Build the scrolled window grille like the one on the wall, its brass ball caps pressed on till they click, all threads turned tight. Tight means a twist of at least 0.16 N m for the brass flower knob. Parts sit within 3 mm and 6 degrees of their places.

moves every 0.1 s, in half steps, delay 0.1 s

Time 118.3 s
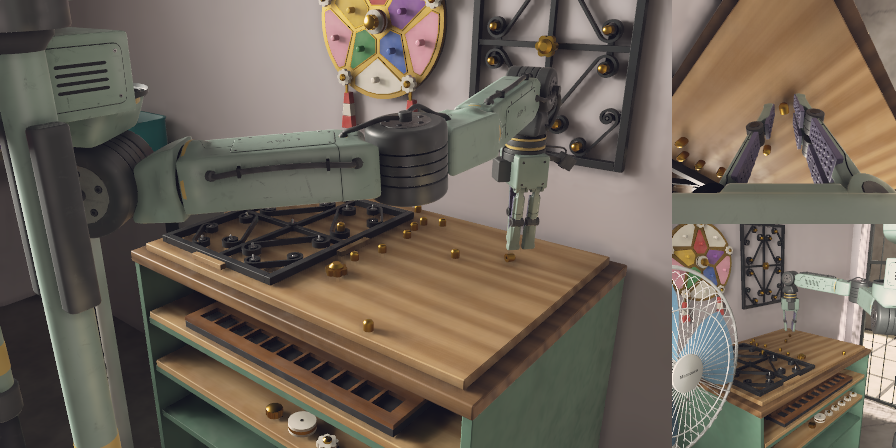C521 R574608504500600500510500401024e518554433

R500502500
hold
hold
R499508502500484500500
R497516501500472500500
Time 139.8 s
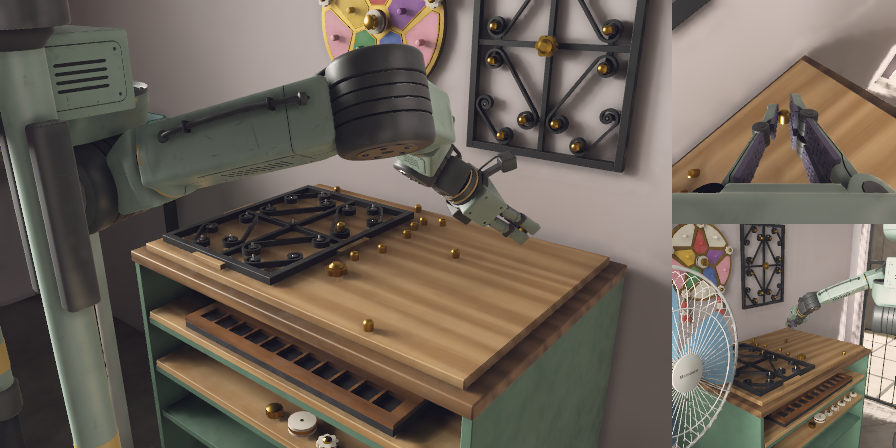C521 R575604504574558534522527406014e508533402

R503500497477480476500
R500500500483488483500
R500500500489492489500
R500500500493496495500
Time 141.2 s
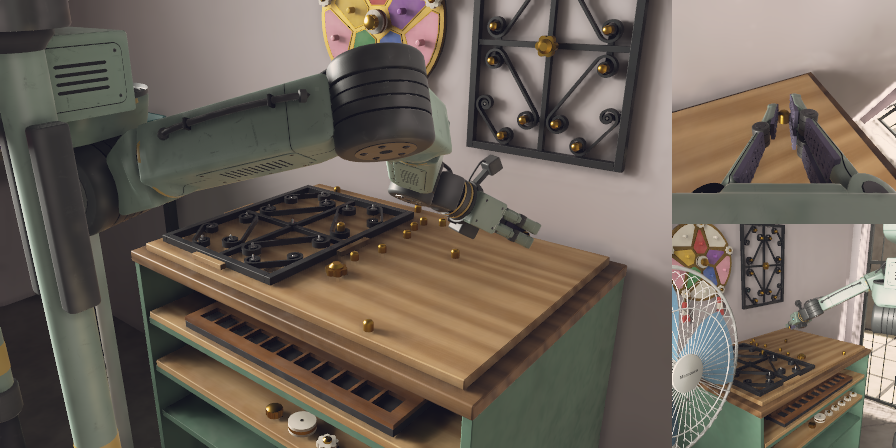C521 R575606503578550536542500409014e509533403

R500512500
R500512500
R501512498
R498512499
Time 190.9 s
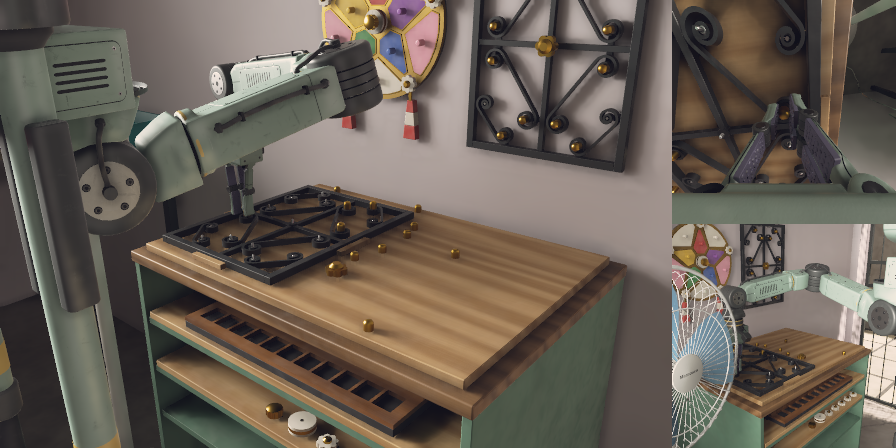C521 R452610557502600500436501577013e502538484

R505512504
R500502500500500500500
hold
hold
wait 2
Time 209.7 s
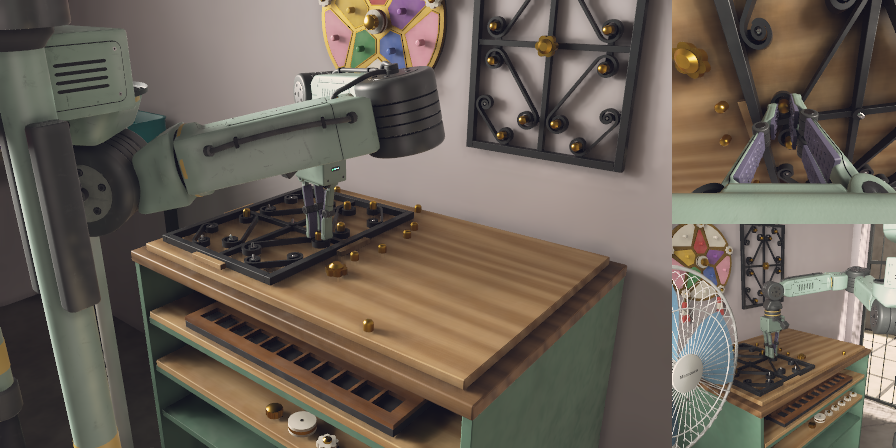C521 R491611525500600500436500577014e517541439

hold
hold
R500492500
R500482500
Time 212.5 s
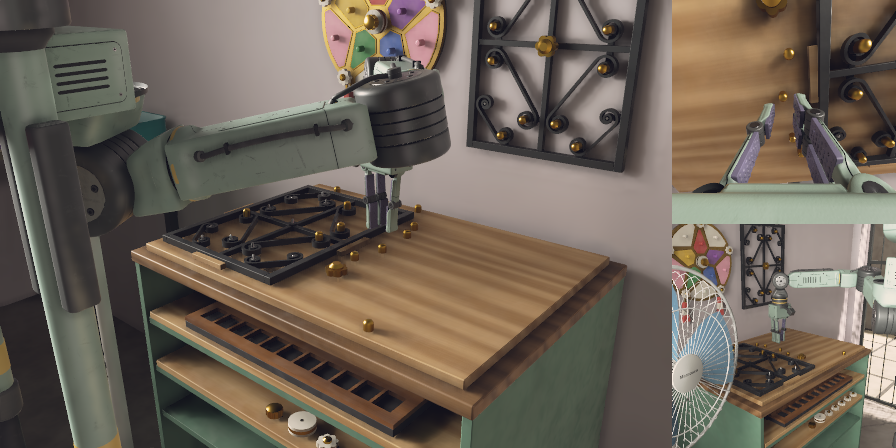C521 R519605518499600500436500577024e517541428

R499512502
hold
hold
R500500500
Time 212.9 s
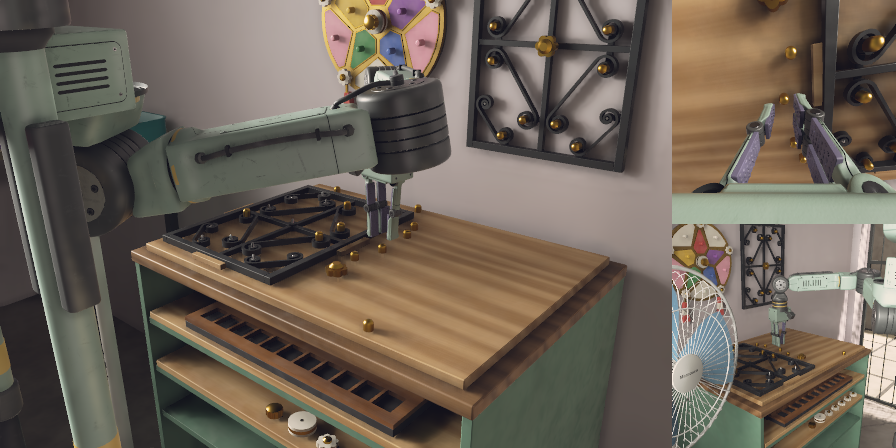C521 R519608518500600500436500577024e517543428

hold
R500502500
R500516500
R500530500
R500532500
R500524500e501506503
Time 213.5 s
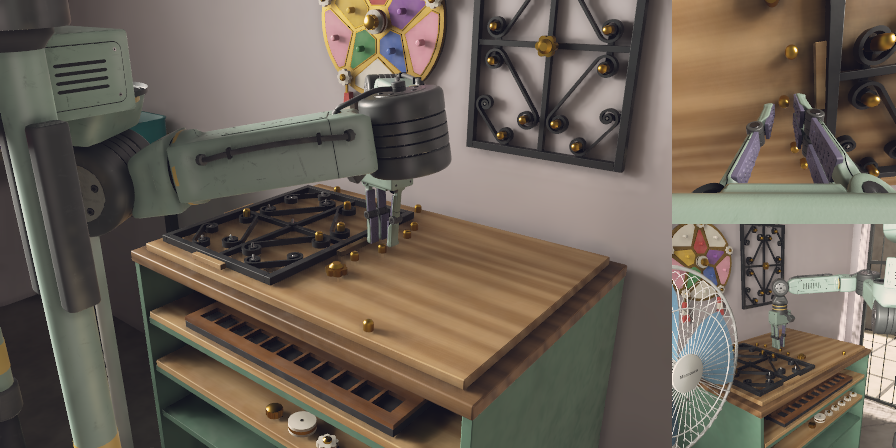C521 R519612518500600500436500577024e517545428

R500514500
hold
hold
hold
R500500500500500500485
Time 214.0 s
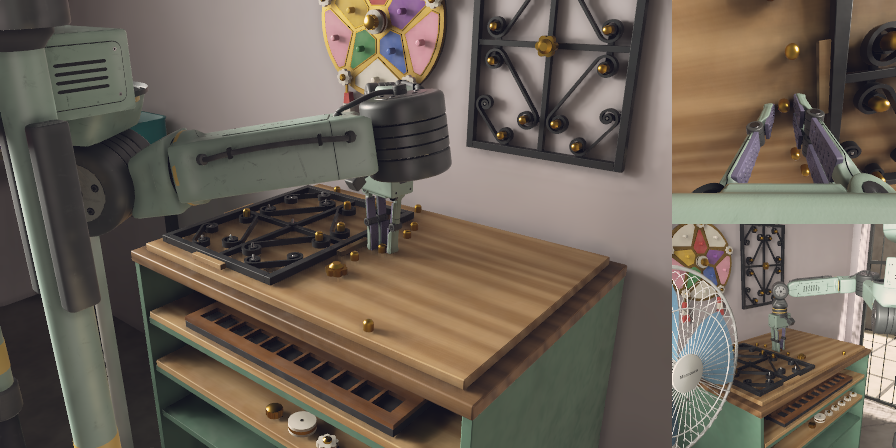C521 R519615518500600500436500577024e517546428

hold
hold
hold
hold
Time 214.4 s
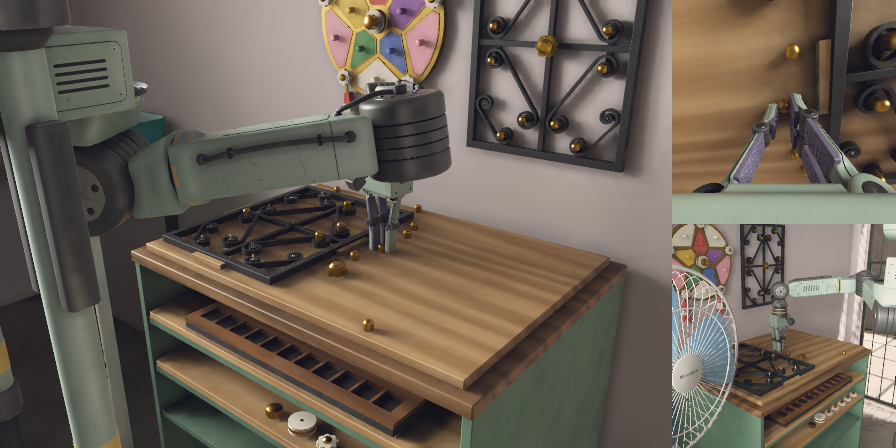C521 R519615518500600500436500577014e517546428

hold
R500500500500500500494
hold
hold
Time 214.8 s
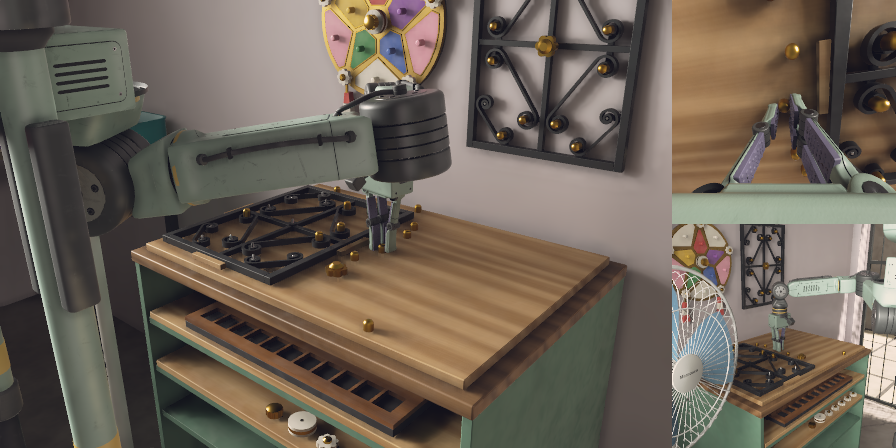C521 R519615518500600500436500577013e517546428

hold
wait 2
R500486500
R499470502
R490452503
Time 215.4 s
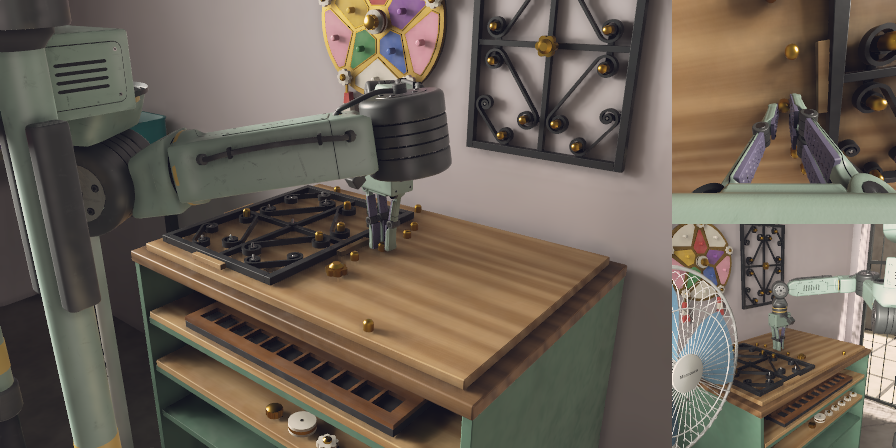C521 R519613518500600500436500577013e517545428

R473440503
R441442508e493462508
R411454514e493462519
R391474517e495472530
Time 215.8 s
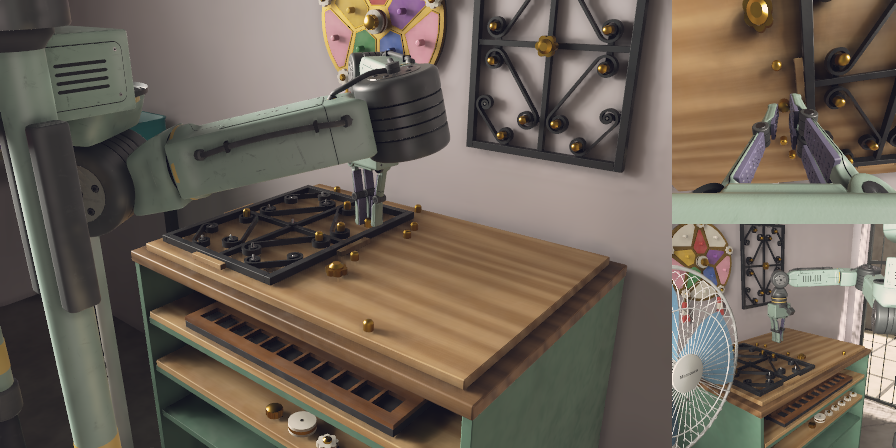C521 R511601519501600500436500577013e516539428

R380488519e496478539
R378498518
R375500519
R377500520
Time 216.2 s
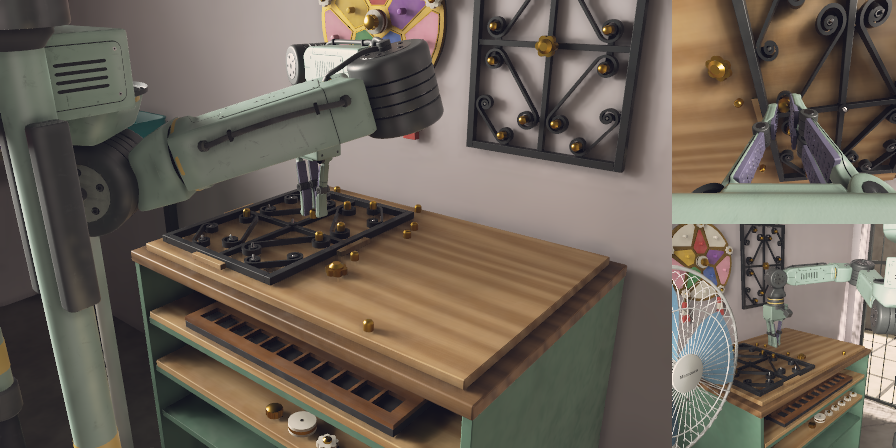C521 R486599523501600500436501577013e515534436

R380500519e488482570
R385502516e483480573
R394506516e481486572
R414518513
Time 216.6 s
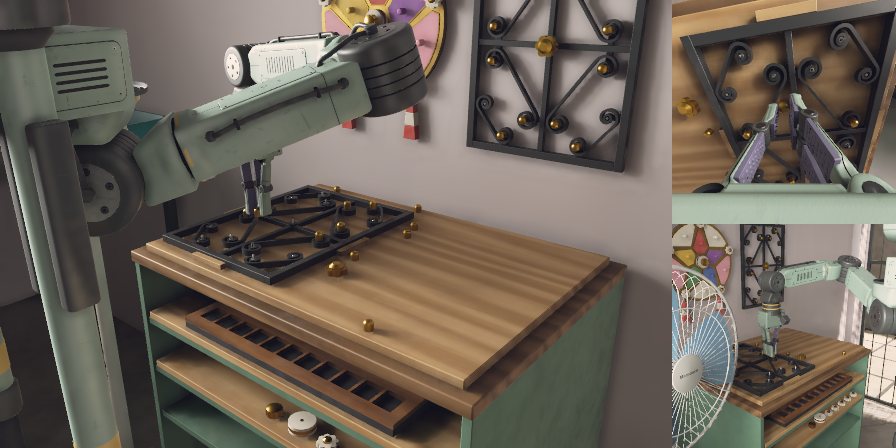C521 R461599527501600500436501577013e513531451

R439530509
R468534505
R489530502
R500522500
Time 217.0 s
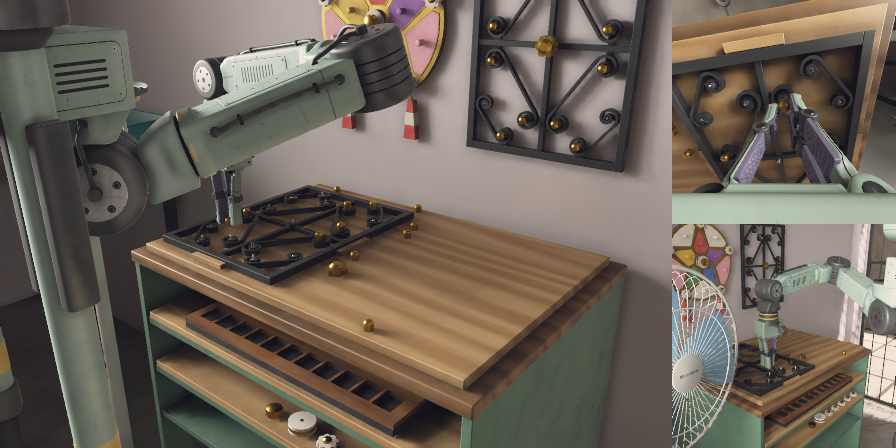C521 R450605528500600500436500577013e510532462

R500514500
hold
R500502500
hold
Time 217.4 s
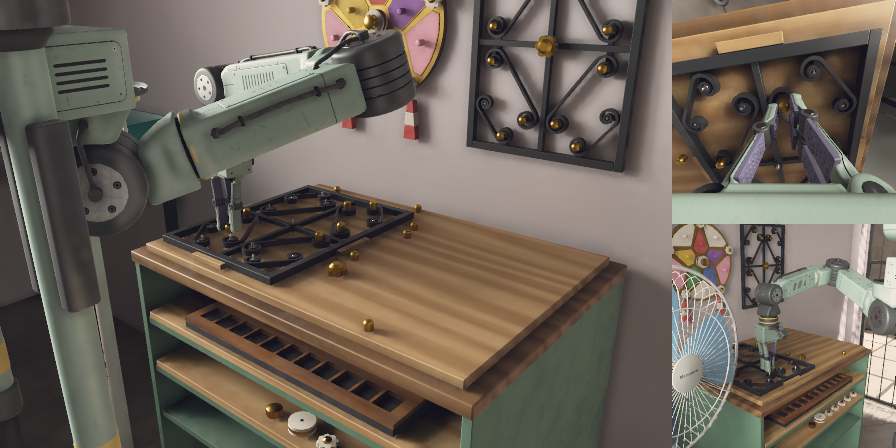C521 R450608528500600500436500577013e510534463

hold
R502502501
R501506503
R501510503
R502512501
R500510500
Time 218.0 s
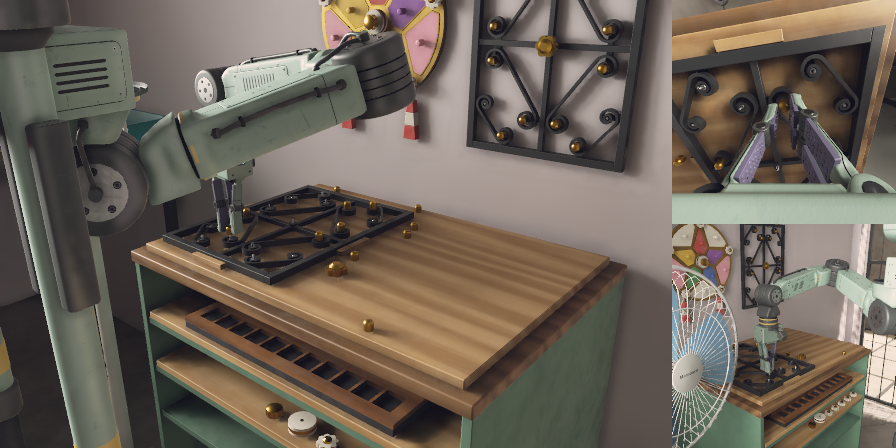C521 R450609529500600500436500577013e511534463

R500510500
R500506500
R500504500
R500502500
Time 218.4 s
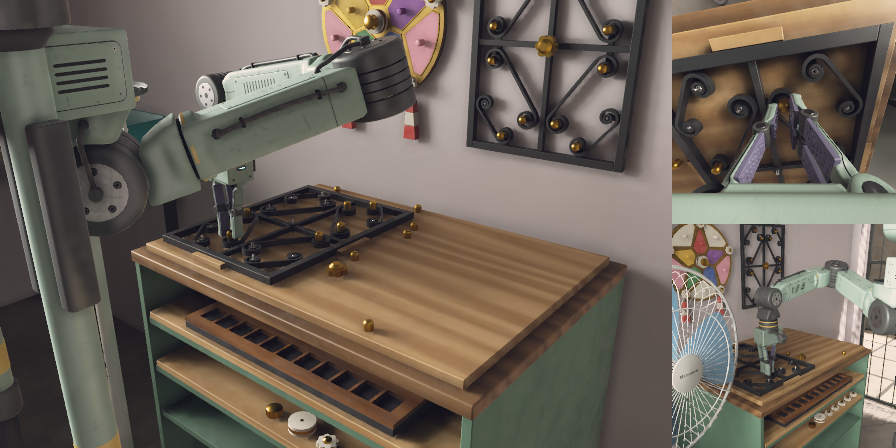C521 R450611529500600500436500577013e511535463

hold
hold
R500502500500500500511
hold
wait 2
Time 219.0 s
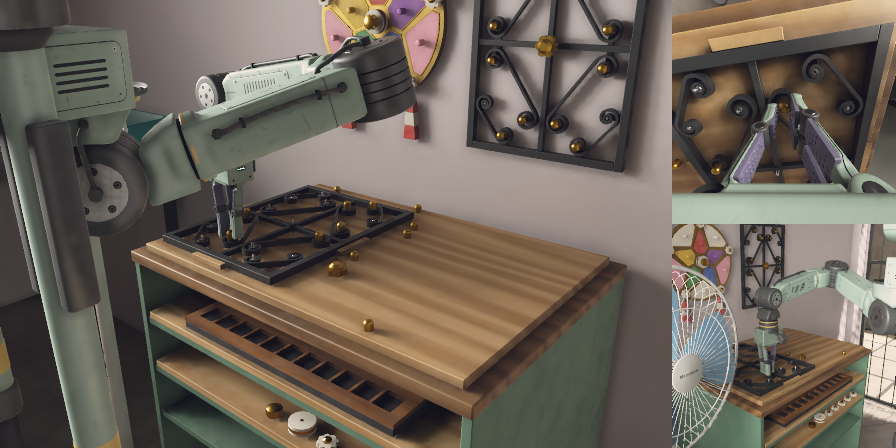C521 R450611529500600500436500577018e511535463

hold
hold
R500494500
R500484500e497484497
R499478502
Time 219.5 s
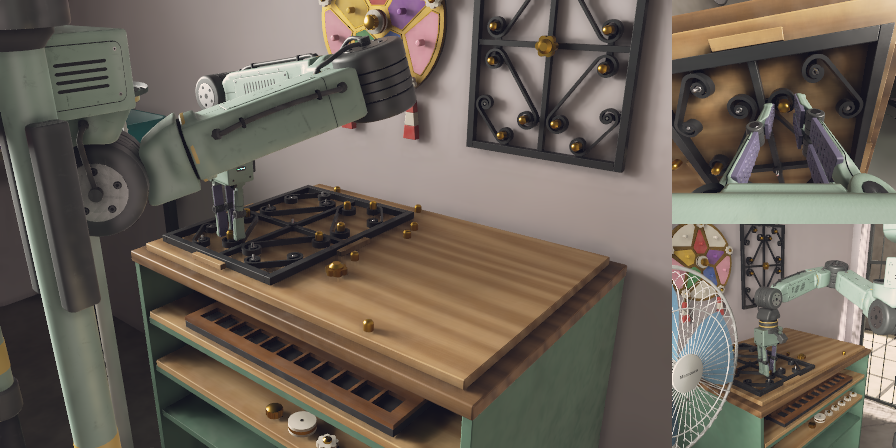C521 R450611529500600500436500577024e511535463

R495478502
R489486507
R481494510
R481504512
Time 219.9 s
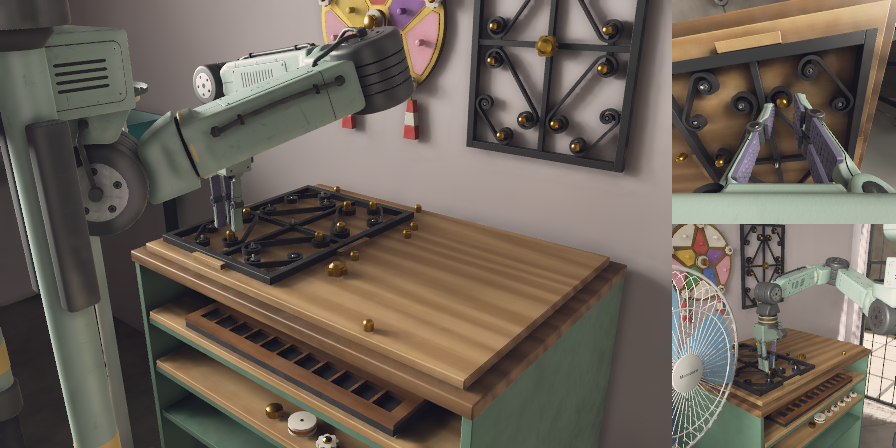C521 R449607529500600500436500577024e510533464

R486512508
R494518504
R497522501
R499526502
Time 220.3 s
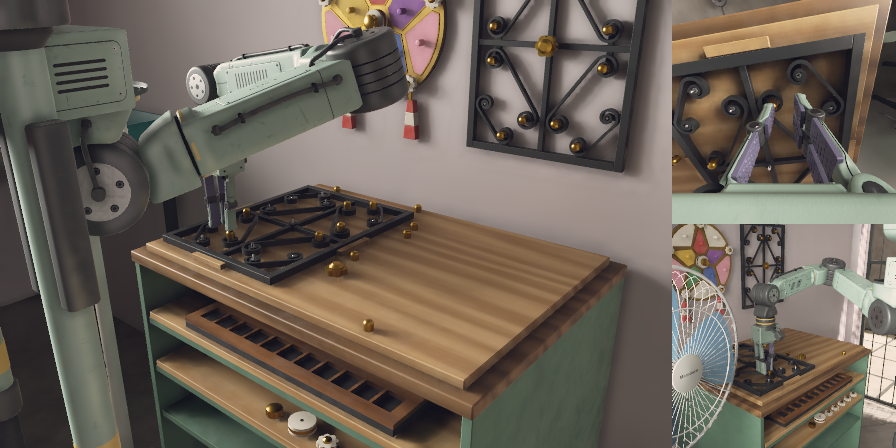C521 R446607531500600500436500577025e509533467

hold
hold
R498512499
R500496500
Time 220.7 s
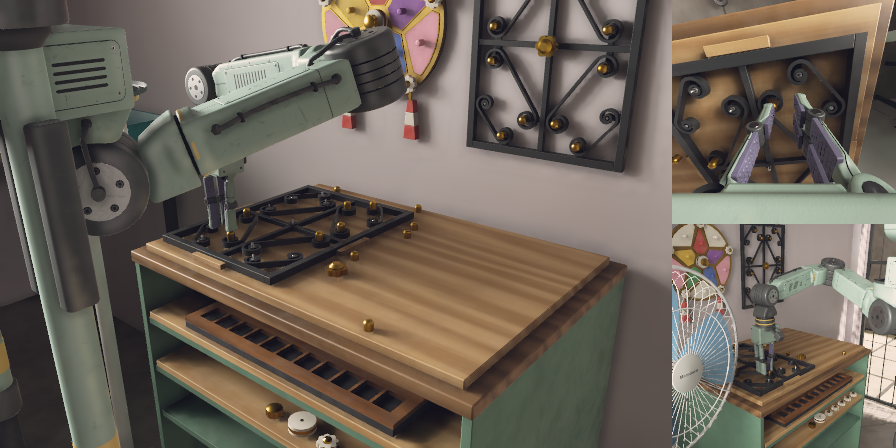C521 R446608531501600499436502577025e508533468

R512474496503490503500e507490475
R530454488501480503500e512484457
R561458474502462501500e521498433
R587476467500446500500e531516413
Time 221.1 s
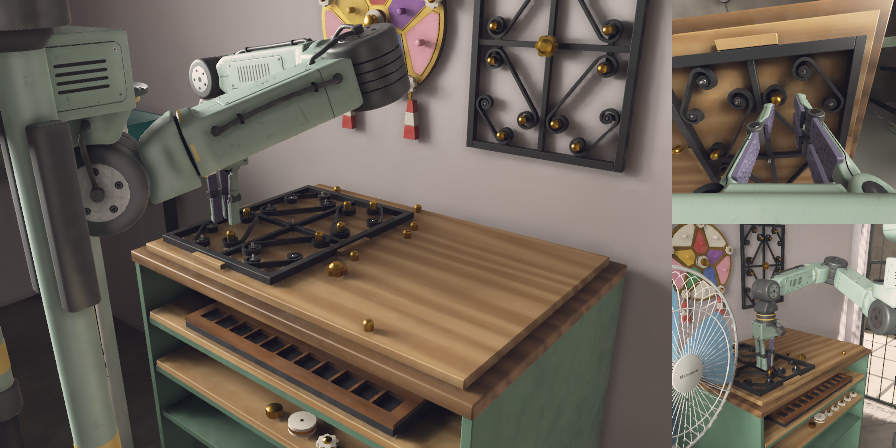C521 R449603530500600500431500572024e509531464

R602490462500434500500e529528406
R605496460500426500500e525536405
R600500461500422500500e518536413
R600502461498420499500e513536419
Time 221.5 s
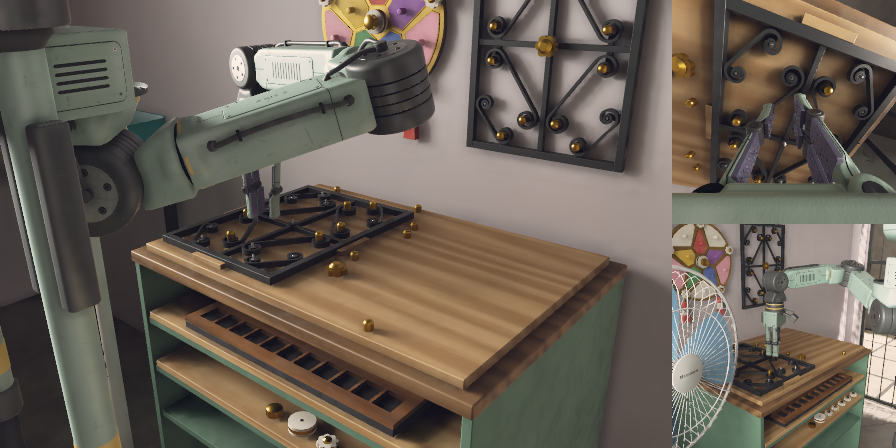C521 R468599522500600500407500536024e515536445

R601502459499422497500e507534424
R600502461501426498500e503530429
R600504461501432498500e499528434
R593508464498440499500e497522445
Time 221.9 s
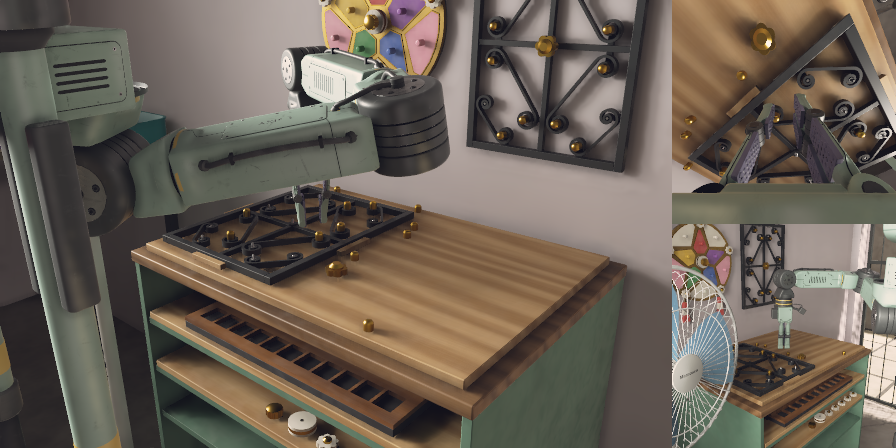C521 R490600514500600500402500480024e517544428

R574522472498454499500
R547534483501470498500
R522536491501484498500
R508530496
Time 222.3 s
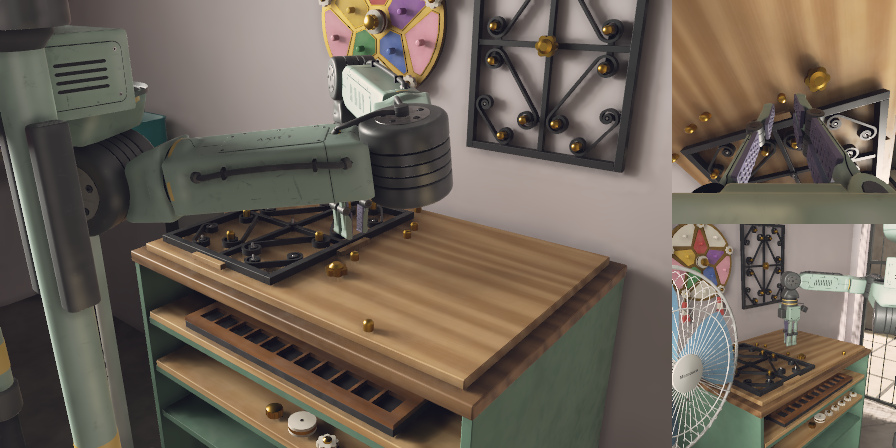C521 R505604508499600500414500449024e517550419

R500518500
R497510501
hold
hold
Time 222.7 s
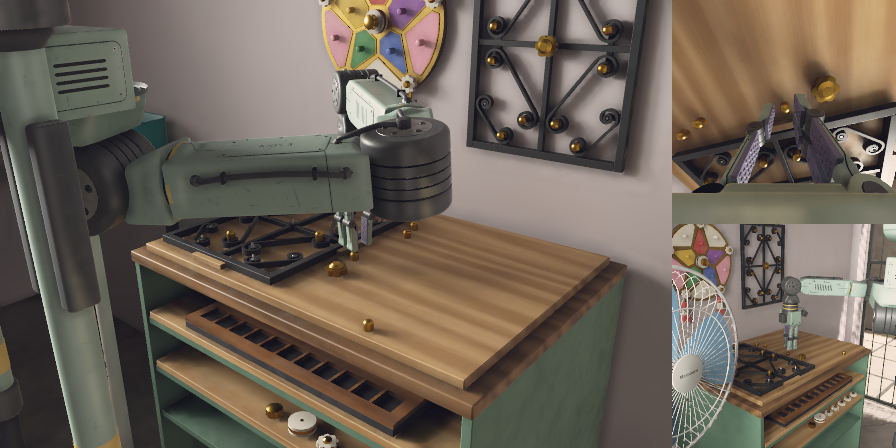C521 R506608508500600500415500447024e517552418

R500500500
hold
R500502500
R497516501
R497530501
R497532501
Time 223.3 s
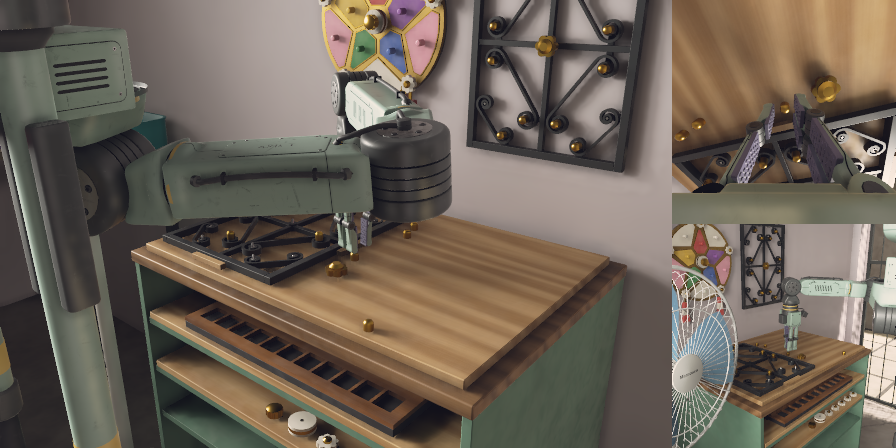C521 R506609508500600500415500447024e517553418

R499524502
R498514499
hold
hold
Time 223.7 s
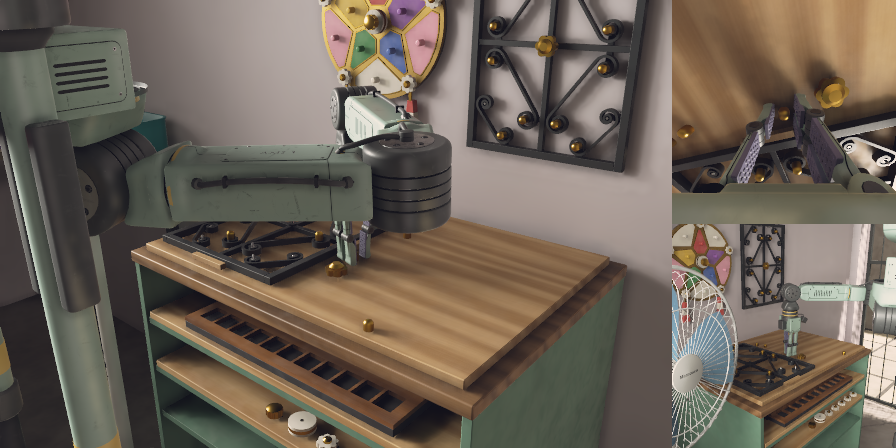C521 R506615508500600500415500447024e517556418

hold
R502500501500500500484
hold
R500500500
hold
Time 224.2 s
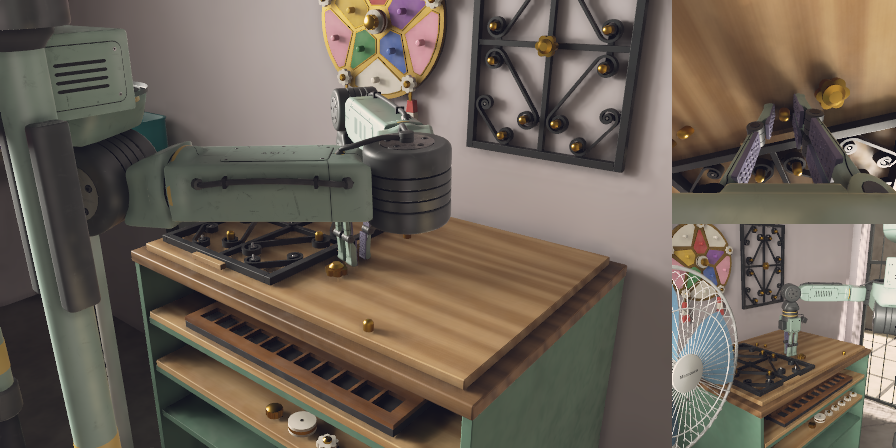C521 R506615508500600500415500447021e517556418

hold
hold
R500500500500500500494
hold
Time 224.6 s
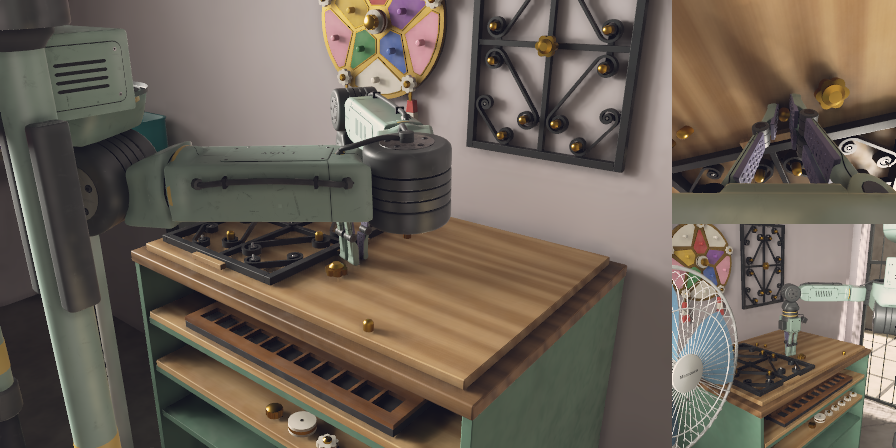C521 R506615508500600500415500447014e517556418

hold
hold
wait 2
R500486500e499484502
R497470501
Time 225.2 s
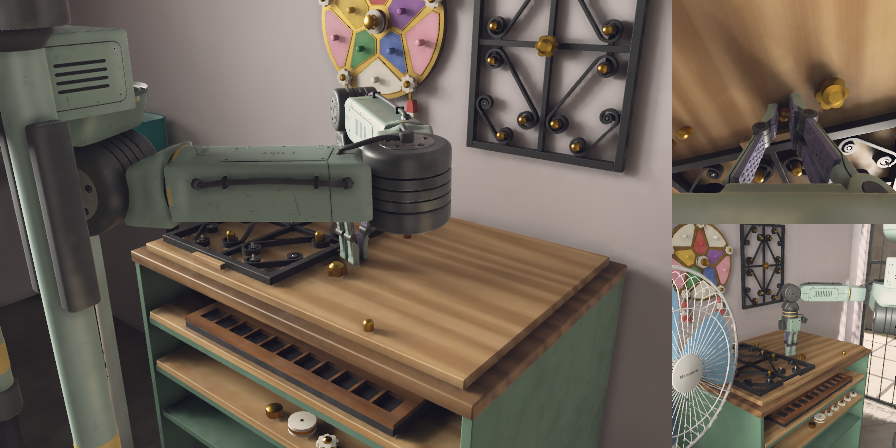C521 R506615508500600500415500447013e517556418

R488450504
R474440507
R442442517
R412456524e503466548
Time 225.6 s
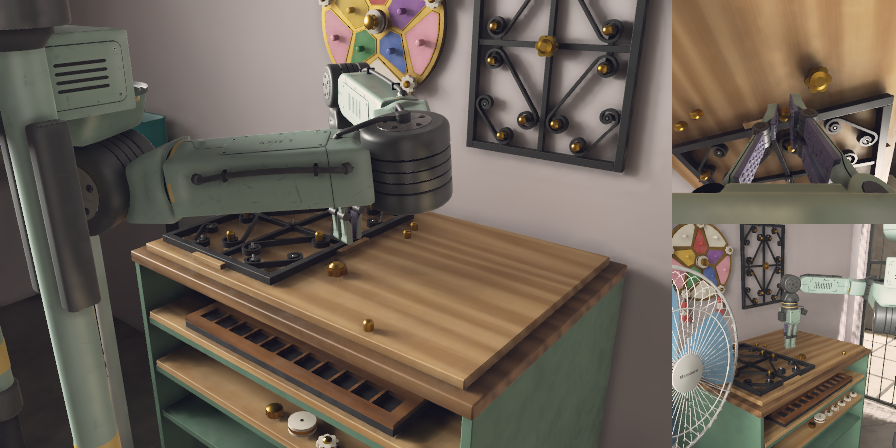C521 R502604509500600501415500447013e517551419

R390476531e503470565
R380490534e503478578
R376498534e499484587
R376498534e494482596
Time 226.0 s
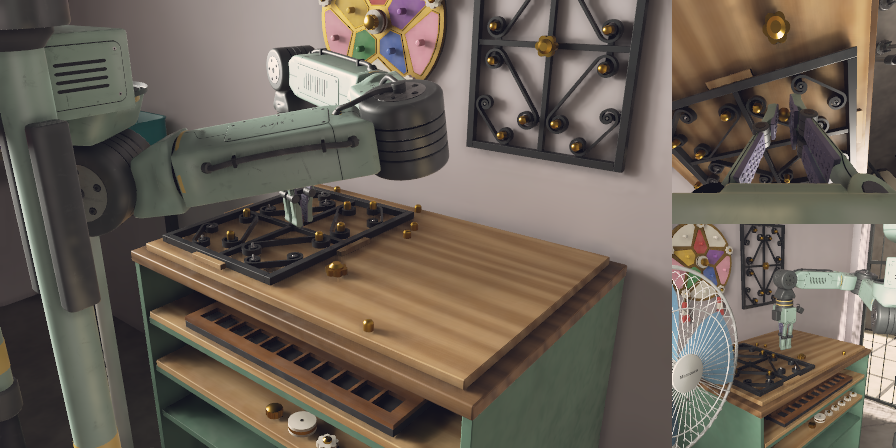C521 R479599515501600500415501447013e518545432

R378500533e488484600
R378502535e481484608
R385502532e473486605
R397506530e470488598
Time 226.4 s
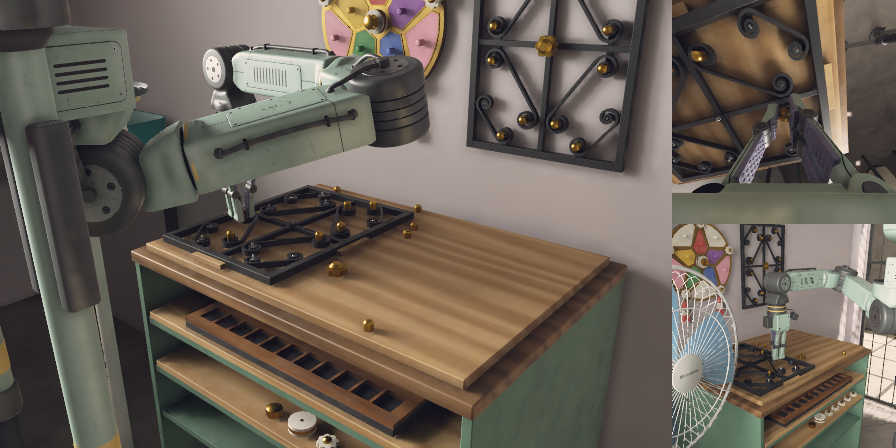C521 R453599523501600500415501447013e515541453

R417518522
R440528518
R469532510
R490532505
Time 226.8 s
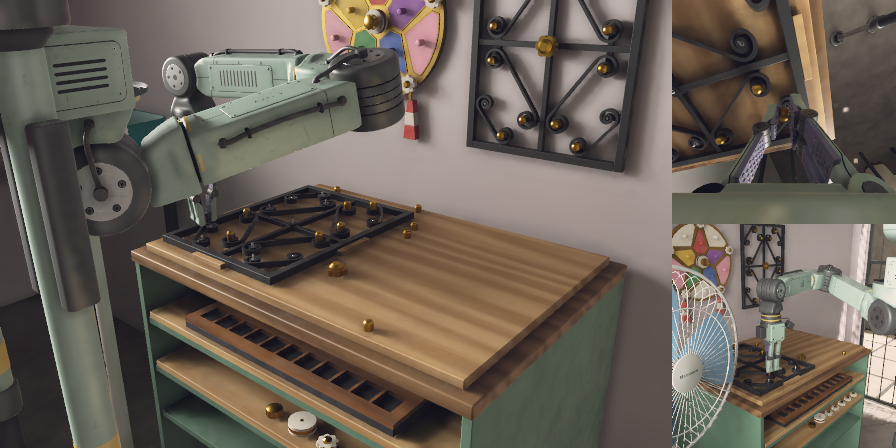C521 R437603527500600500415500447013e509540471

R498522499
R500514500
R500506500
hold
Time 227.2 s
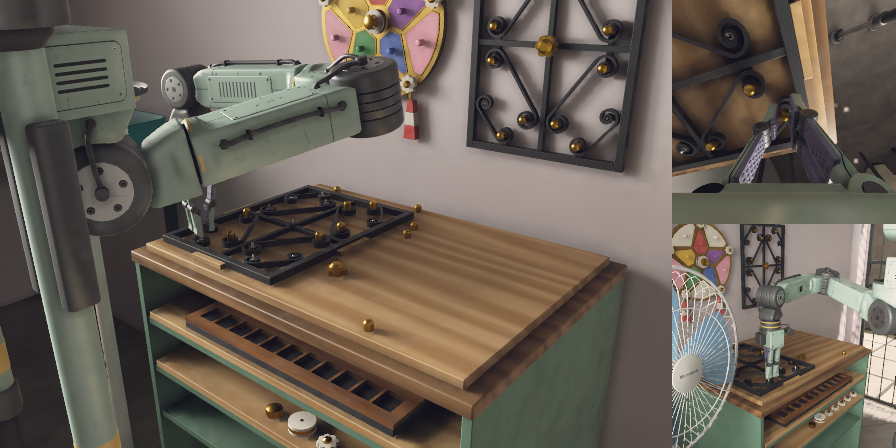C521 R436608527500600500415500447013e509543473

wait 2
R500502500
R500508500
R498510499
R498512499
